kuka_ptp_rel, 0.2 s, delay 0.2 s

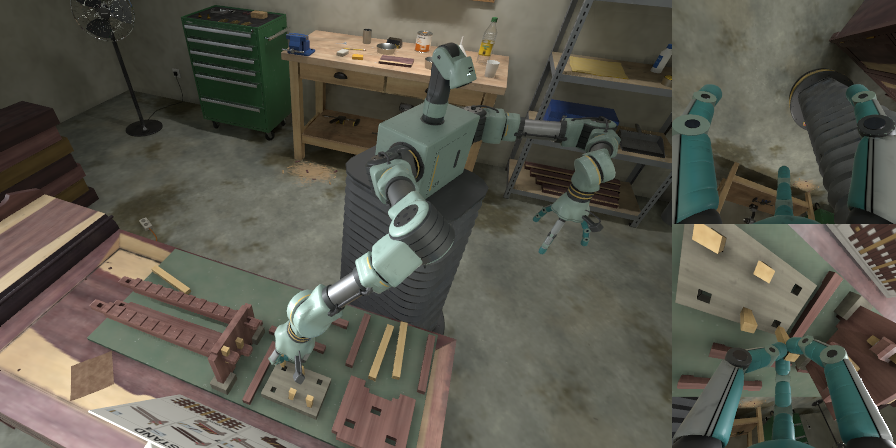R joints 117 35 116 105 -112 -35 47, 129 -656 106, -29 -13 -95, -86 -41 31, 4, tips 0 -5 144, 11 5 146, -12 5 146. L joints 95 33 -85 114 -123 117 -48, 436 121 229, 0 0 -100, 0 -100 0, 142, tips 0 82 147, 71 -41 147, -71 -41 147. Torso joints 332. Base. Camera 535 -906 969, -52 53 -67, 70 72 3

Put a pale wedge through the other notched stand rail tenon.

R: PTP_REL {A1 5.25, A2 -0.04, A3 -7.56, A4 2.04, A5 -1.51, A6 -1.42, A7 -3.39}
R: GRIP(0.0)
